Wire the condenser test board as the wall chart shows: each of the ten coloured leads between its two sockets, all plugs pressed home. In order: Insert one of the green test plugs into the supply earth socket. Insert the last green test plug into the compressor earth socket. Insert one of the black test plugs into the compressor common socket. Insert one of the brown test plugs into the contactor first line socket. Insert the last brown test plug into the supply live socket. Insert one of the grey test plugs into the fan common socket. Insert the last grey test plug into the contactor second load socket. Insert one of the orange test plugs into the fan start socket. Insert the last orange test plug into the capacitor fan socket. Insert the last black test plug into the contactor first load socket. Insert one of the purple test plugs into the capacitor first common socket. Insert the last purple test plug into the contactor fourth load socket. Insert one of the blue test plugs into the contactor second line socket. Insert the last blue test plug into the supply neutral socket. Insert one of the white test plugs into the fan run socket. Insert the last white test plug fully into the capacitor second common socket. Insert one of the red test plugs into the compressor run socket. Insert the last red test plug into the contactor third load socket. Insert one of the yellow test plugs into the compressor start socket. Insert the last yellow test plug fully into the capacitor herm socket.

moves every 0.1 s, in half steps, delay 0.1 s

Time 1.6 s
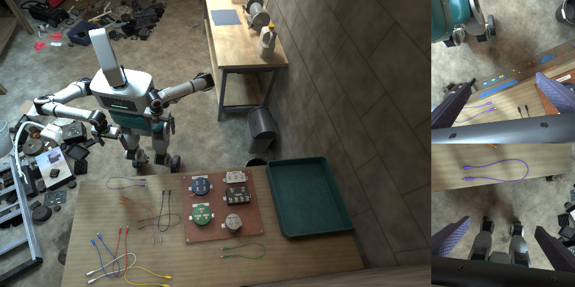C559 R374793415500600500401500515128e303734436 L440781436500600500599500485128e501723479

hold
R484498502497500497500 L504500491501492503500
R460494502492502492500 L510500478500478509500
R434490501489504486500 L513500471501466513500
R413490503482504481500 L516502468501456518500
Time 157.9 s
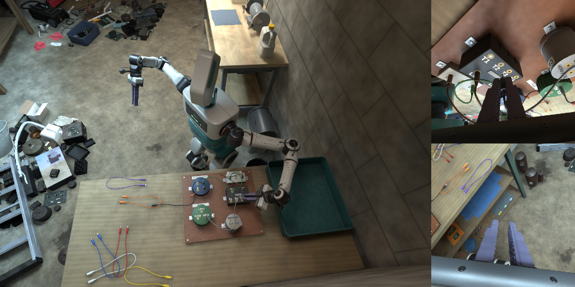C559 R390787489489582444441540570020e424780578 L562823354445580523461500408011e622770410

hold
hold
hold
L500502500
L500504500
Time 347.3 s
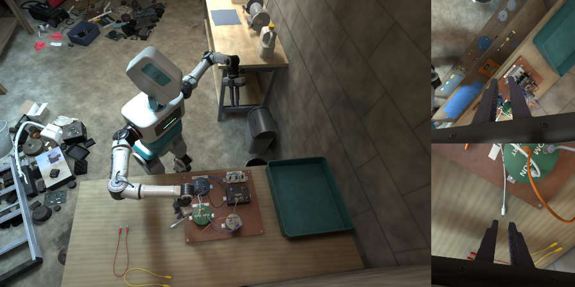C559 R470816324474595483549497413020e412749338 L548775483513582444582459459020e506760574

R501562498487496529500
R501580498490498522500
R500584500492498512500e543536512
R500574500
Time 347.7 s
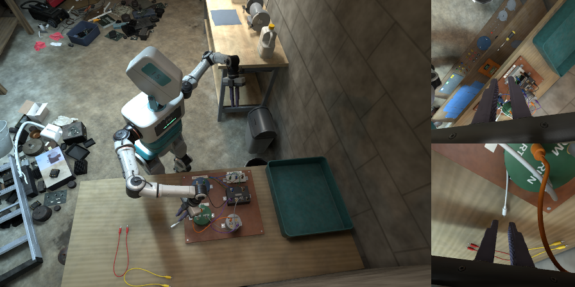C559 R470830324455585473551500414020e428756342 L548775483513582444582459459020e506760574

R500550500
R500522500
R502504501500500500500
hold
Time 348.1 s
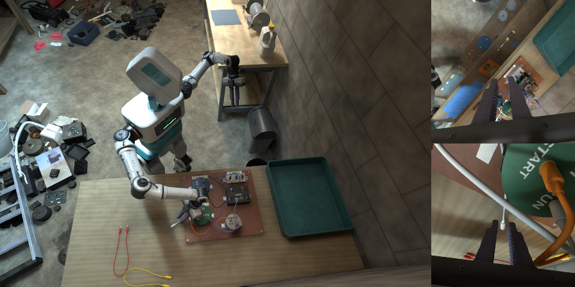C559 R470842324453584471551499414020e431761343 L548775483513582444582459459020e506760574

R500500500
hold
R495502496500498500506
R484506491501498498500
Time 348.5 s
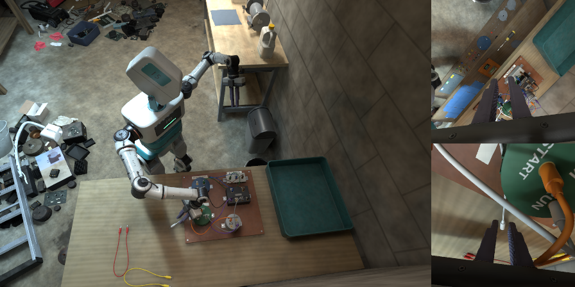C559 R470842324453584471551499414020e431761343 L548775483513582444582459459020e506760574

R472514483503496499500
R464522477503494497500
R466528478503494497500
R476530485501494498500
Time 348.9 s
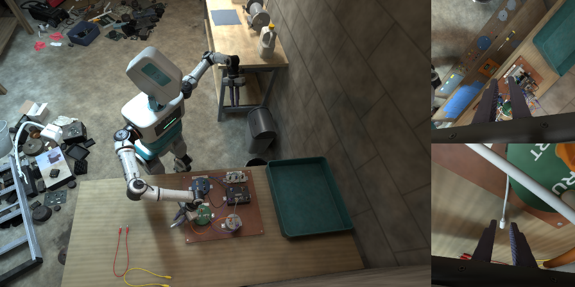C559 R465845321455585471554500416026e425761340 L548775483513582444582459459020e506760574

R488526492
R495518498500500500500
R498510499
hold
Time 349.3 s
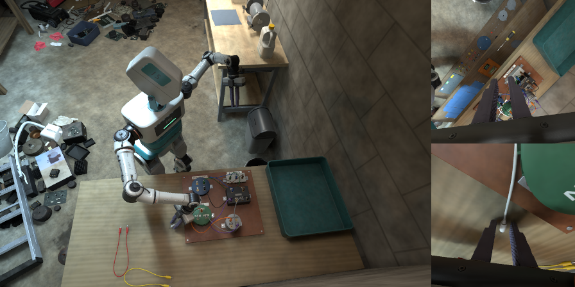C559 R461850319457585471556500417026e421763338 L548775483513582444582459459020e506760574

hold
R501502498500500500474
hold
hold
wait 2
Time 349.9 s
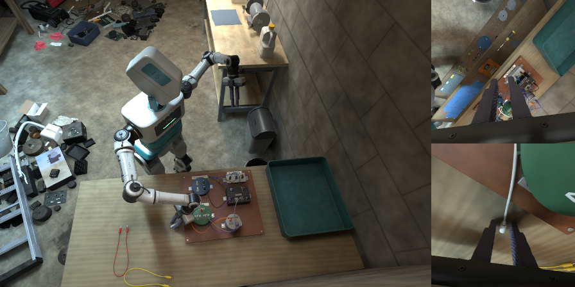C559 R461851319457585471556500417019e421764338 L548775483513582444582459459020e506760574

R500502500
R500492500501500498500
R500466500503502493500
R500436500505504485500
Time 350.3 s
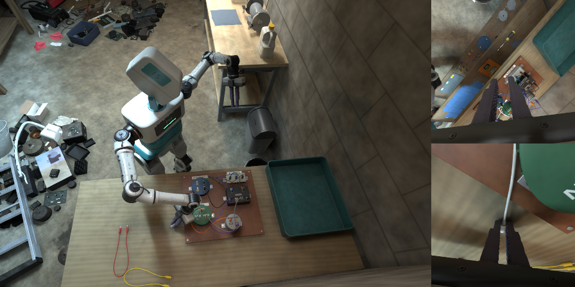C559 R461849318457586471556500417011e421763338 L548775483513582444582459459020e506760574

R496414498509506475500
R494400493514508469500
R490398487515508467500
R490400483512508468500
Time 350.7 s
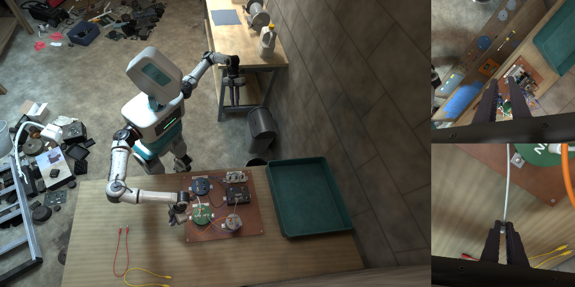C559 R461829317475595480551495414011e406755335 L548775483513582444582459459020e506760574

R494402475512510468500e423476505
R502402470515510467500
R525406468513508466500
R550414467513508466500
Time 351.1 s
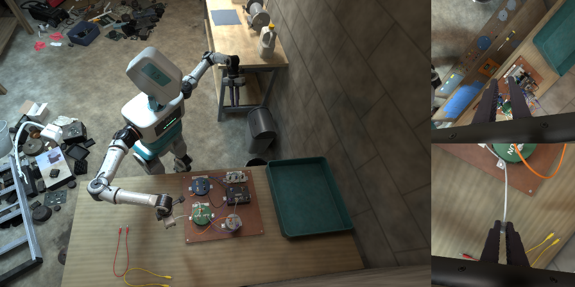C559 R461807312500600491543492410011e389750336 L548775483513582444582459459020e506760574

R566420470513510466500
R575428474511510465500
R582436478512508464500
R591448483512508464500
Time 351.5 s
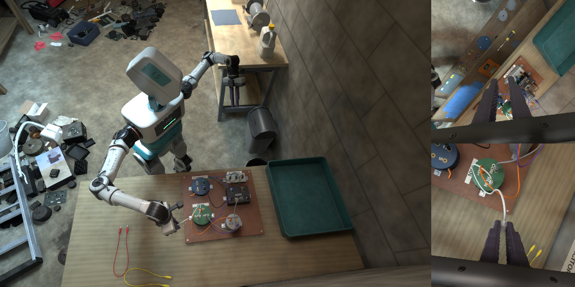C559 R476790306526597500535491407011e393747336 L548775483513582444582459459020e506760574

R601468495512510464500
R608484504512510464500
R607496511512510464500
R608504513513510462500
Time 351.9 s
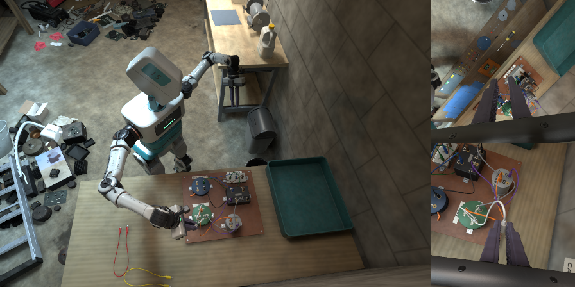C559 R498783305551586507526493404011e402748336 L548775483513582444582459459020e506760574

R608512518513510462500
R606520519511510465500
R601534519509508469500e525536498
R594550520509506475500
